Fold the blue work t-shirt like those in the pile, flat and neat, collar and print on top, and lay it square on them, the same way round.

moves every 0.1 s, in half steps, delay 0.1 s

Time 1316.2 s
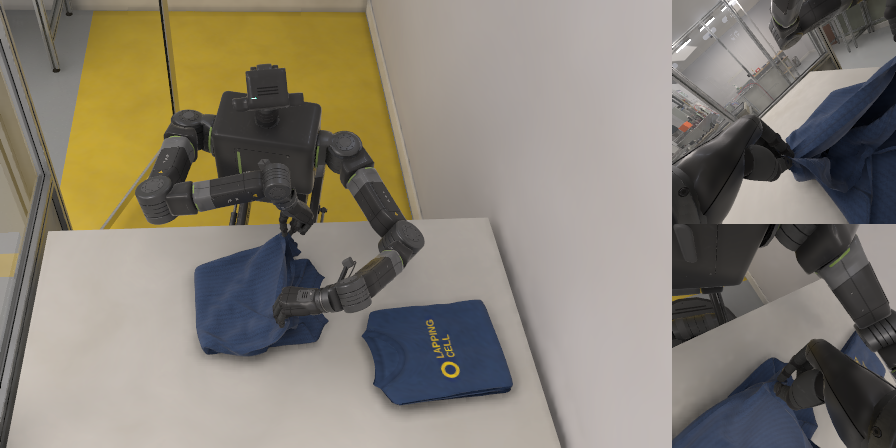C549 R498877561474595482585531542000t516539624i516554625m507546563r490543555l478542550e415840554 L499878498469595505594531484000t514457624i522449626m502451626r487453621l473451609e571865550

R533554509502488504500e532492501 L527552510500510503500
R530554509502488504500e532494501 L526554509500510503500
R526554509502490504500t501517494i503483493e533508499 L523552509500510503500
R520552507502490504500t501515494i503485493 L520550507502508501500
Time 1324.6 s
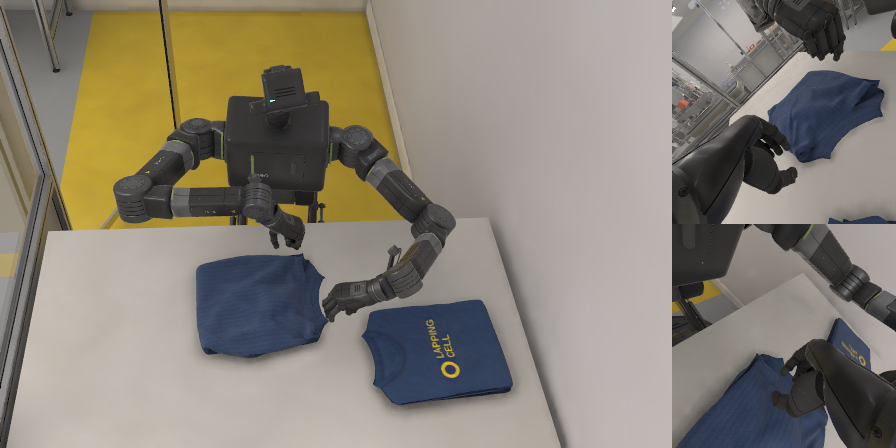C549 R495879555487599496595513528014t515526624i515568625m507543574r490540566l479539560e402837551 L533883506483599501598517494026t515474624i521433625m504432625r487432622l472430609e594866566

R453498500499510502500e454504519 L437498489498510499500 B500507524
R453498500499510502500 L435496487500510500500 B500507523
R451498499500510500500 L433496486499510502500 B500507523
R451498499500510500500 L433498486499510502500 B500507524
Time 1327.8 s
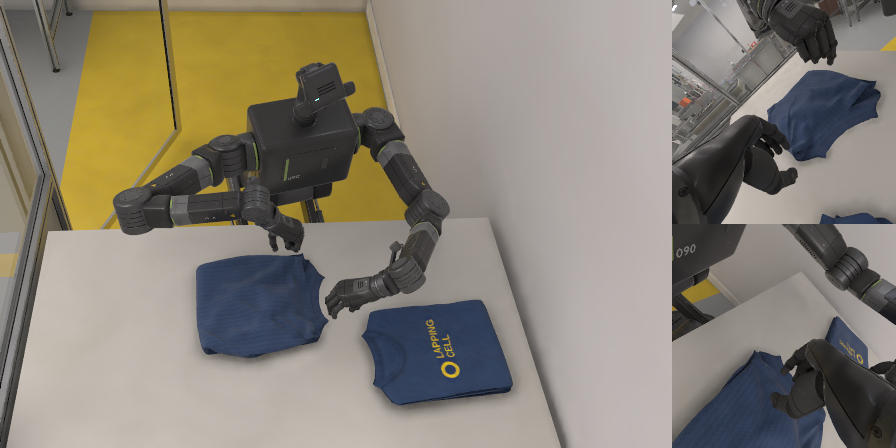C549 R495880552488599496595513527017t515524624i515569625m507544574r490540566l479539560e403843547 L536883509484599500599516496029t515475624i521431626m504431625r487430622l472429609e590860574

R495496462498506499500 L523494544500494497500
R494496456498508496500 L522496551500494497500
R495498452498508496500 L522496555500492497500
R495498449497508498500 L518496560500492497500
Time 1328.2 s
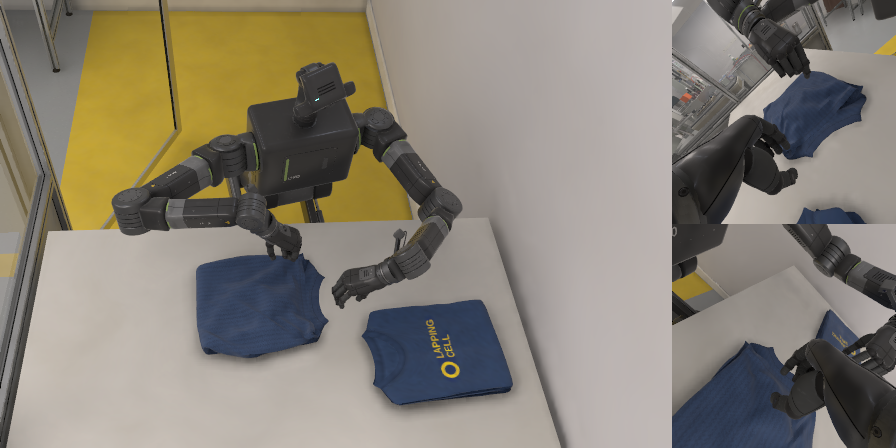C549 R494879544490599496597511523017t515524624i515569625m507544574r490540566l479539560e402844548 L540882518486599499599514500030t515476624i521431626m504431625r487430622l472428609e600863580

R494498446497510498500 L517496562500492497500
R495498449495510496500 L514498562501492496500e548504540
R495498452495510496500 L510500561501492496500
R500500453495508496500e504498498 L503500561501492496500
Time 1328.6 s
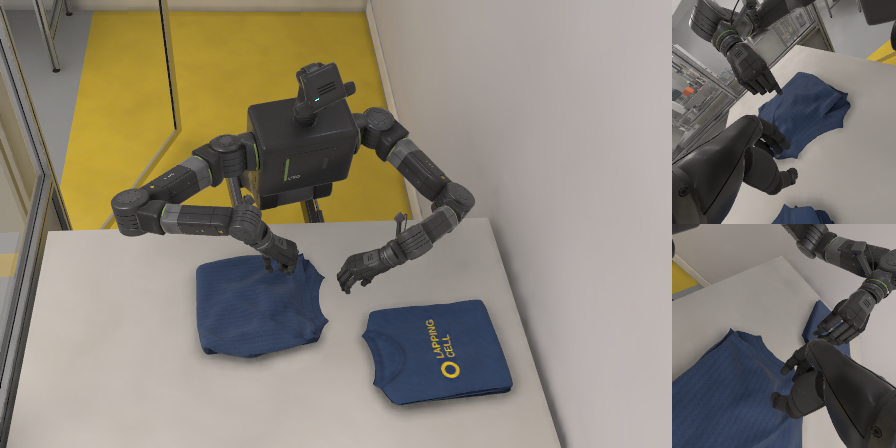C549 R492880533491599494598509517017t515524624i515569625m507544574r490540566l479539560e401846548 L543882530489599497599511506030t515476624i521431626m504431625r487430622l472428609e610866587

R505502452497506498500 L495502561500494497500
R514508451497506498500 L486508564498494496500
R521514451497506498500 L476514564498494496500
R528520451494506498500 L467518563500494497500
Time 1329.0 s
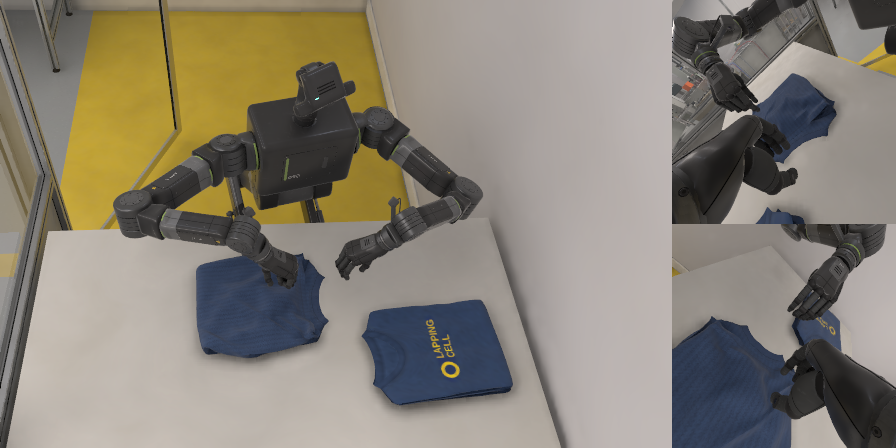C549 R494881523493599493599508512017t515524624i515569625m507544574r490540566l479539560e402846547 L541883542492600496599508511030t515476624i521431626m504431625r487430622l472428609e617867594

R534522453494506498500 L461520561500494497500
R539526457494506498500 L456522557498494496500
R543528462495506496500e532502479 L452524552498494496500
R542528469495506496500e531502481 L451526544500494497500
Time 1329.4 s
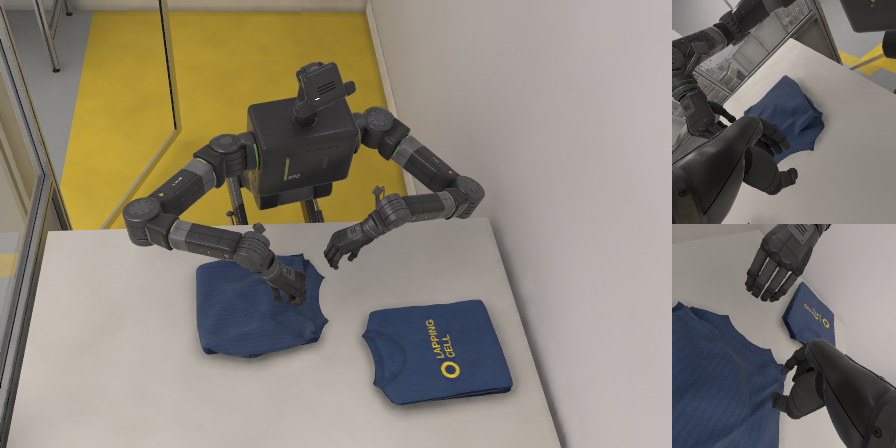C549 R501886513494599490599507507017t515524624i515569625m507544574r490540566l479539560e408848542 L533888553495600494599506515030t515476624i521431626m504431625r487430622l472428609e619869597

R541528478495506496500 L451526536500496497500e488502486
R538528485 L456526527500496497500
R536526491496502499500 L459524522498498496500
R532524493497502500500 L463524517500498497500
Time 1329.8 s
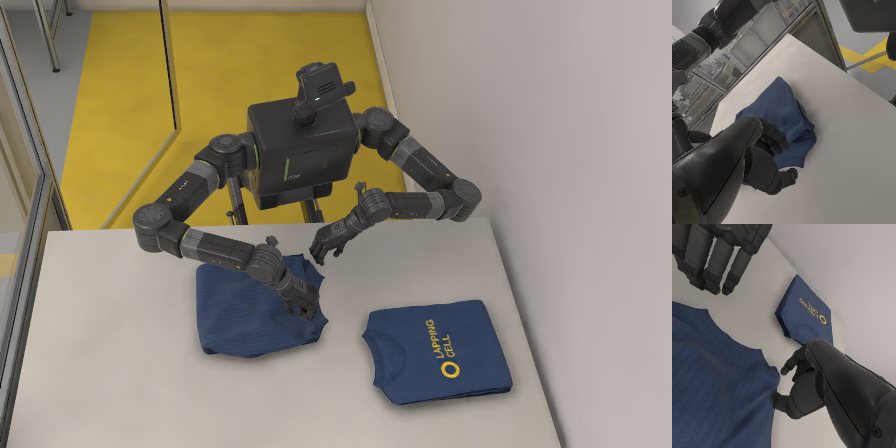C549 R509892508495599488600505504017t515524624i515569625m507544574r490540566l479539560e415849539 L524894559498600494598503518030t515476624i521431626m504431625r487430622l472428609e617870595

R531522495497502500500 L465522514500498497500
R527522497498502499500 L469522512
R524520498 L470520511498500499500
R520516500 L474518508498500499500
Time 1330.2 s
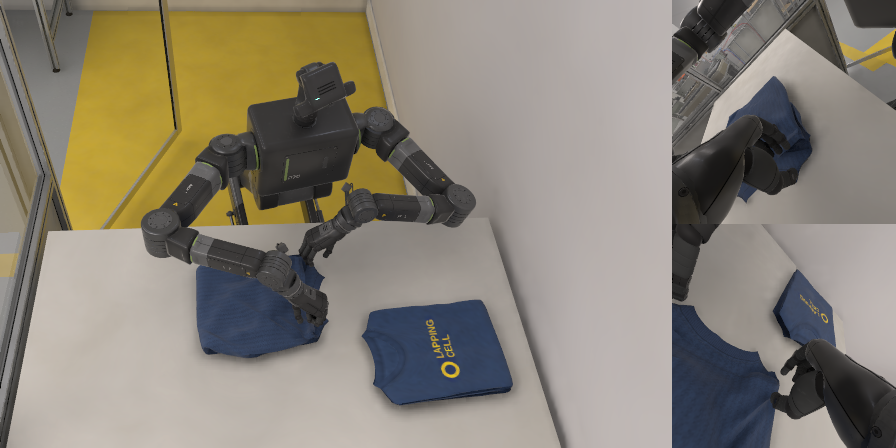C549 R514897507495599487600505503017t515524624i515569625m507544574r490540566l479539560e420850536 L517899562500600494598501519030t515476624i521431626m504431625r487430622l472428609e613871591

R518512498 L480514508
R514510501 L484510505
R512508501497502500500 L488506503498500499500
L493504503
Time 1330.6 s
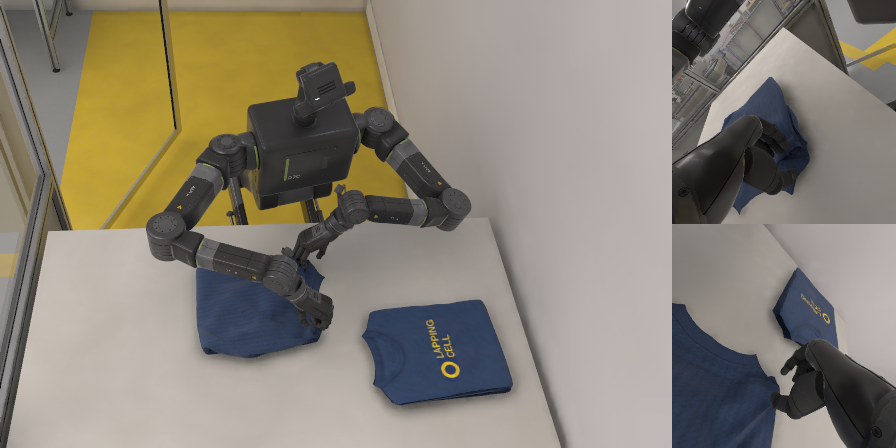C549 R518900506495599487600505503017t515524624i515569625m507544574r490540566l479539560e423852535 L513902563500600493598501519030t515476624i521431626m504431625r487430622l472428609e610873589

L498500503
hold
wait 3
R503498502 L503500502
L505500504
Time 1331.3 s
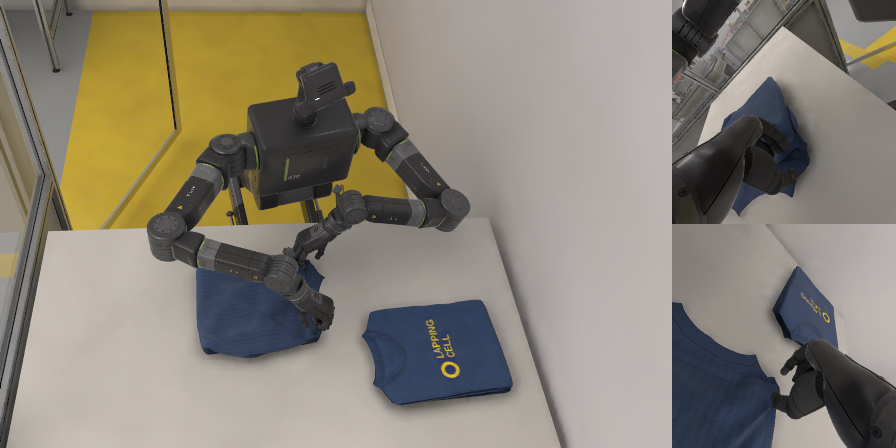C549 R518901506495599486600505502017t515524624i515569625m507544574r490540566l479539560e423852535 L513902563501600493598500519030t515476624i521431626m504431625r487430622l472428609e609873588

hold
hold
hold
L497498500502500501500
L493500500
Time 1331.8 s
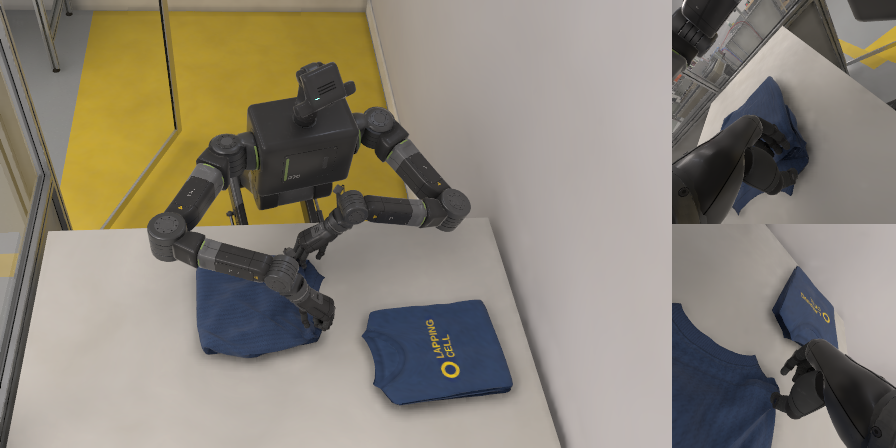C549 R518901506495599486600505502017t515524624i515569625m507544574r490540566l479539560e423852535 L513902563501600493598500519030t515476624i521431626m504431625r487430622l472428609e609874589

L487504501503500502500
L484506501503500502500
L484510501504498505500
L487512501
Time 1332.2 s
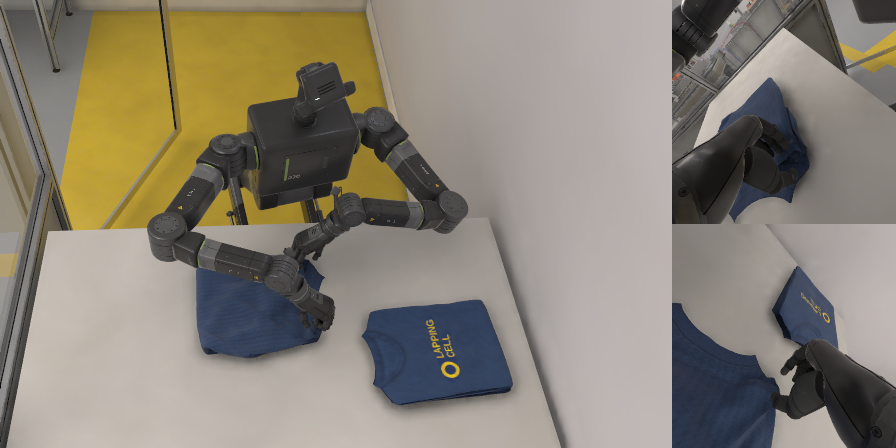C549 R518901506495599486600505502017t515524624i515569625m507544574r490540566l479539560e423852535 L511903563499600495598502519030t515476624i521431625m504431625r487430622l472428609e608875588

L489514502502500504500
L493516503502500504500
L496516502502500504500
L499514502
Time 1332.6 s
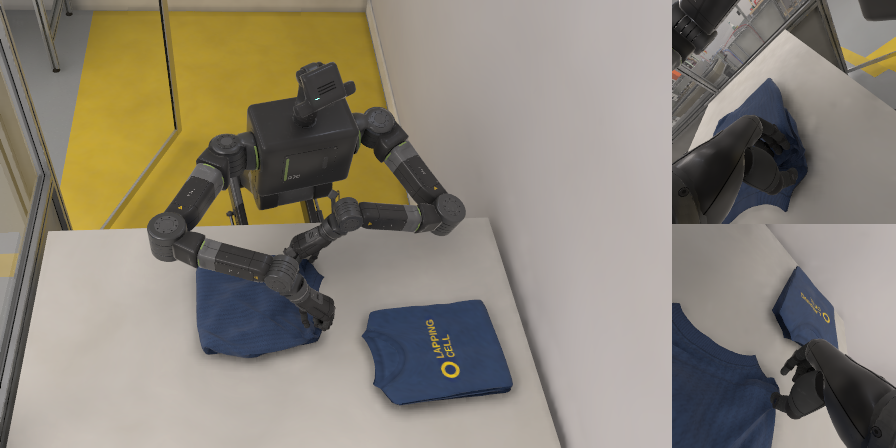C549 R518901506495599486600505502017t515524624i515569625m507544574r490540566l479539560e423852535 L508907563496600497598504520030t515476624i521431625m504431625r487430622l472428609e606878588

L500510503502500501500
L500508503
hold
hold
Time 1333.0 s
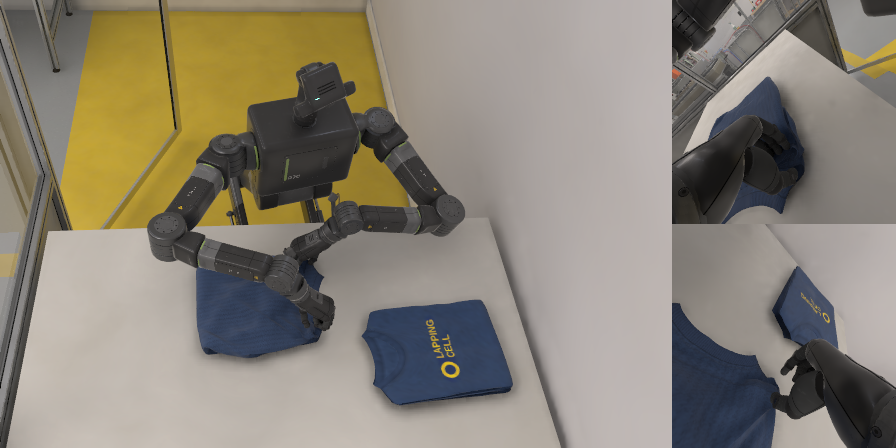C549 R518901506495599486600505502017t515524624i515569625m507544574r490540566l479539560e423852535 L508909563496600498598505520030t515476624i521431625m504431625r487430622l472428609e606880588

hold
Li500499500
Lt500495500i500505500m500504500r500505500l500505500
hold
Lt500495500i500505500m500504500r500506500l500505500
Lt500496500i500506500m500504500r500506500l500505500
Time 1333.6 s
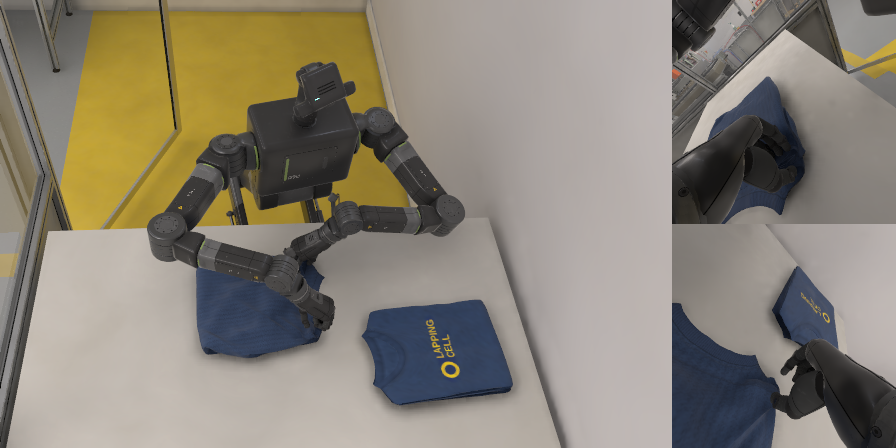C549 R518901506495599486600505502017t515524624i515569625m507544574r490540566l479539560e423852535 L508909563496600498598505520022t515471624i521435626m504434625r487435622l472433609e606880588

Lt500496500i500506500m500504500r500506500l500505500
Lt500496500i500507499m500504500r500506500l500505500
Lt500496500i500507499m500504500r500506500l500505500
Lt500496500i500506500m500504500r500506500l500505500
